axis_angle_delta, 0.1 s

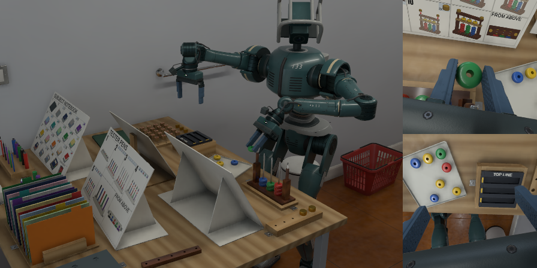R 544 -202 306, -1 0 -100, 0 -100 0, 110. L 576 149 189, 66 -26 -70, -36 -93 1, 32. Base. Camera 2068 1184 994, -70 -61 -38, -65 76 -1

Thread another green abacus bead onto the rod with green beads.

right position: 0.0 0.0 0.0
left position: -1.1 5.4 0.2; rotation: 0.12 0.04 0.99 4.0; gripper: 2.4
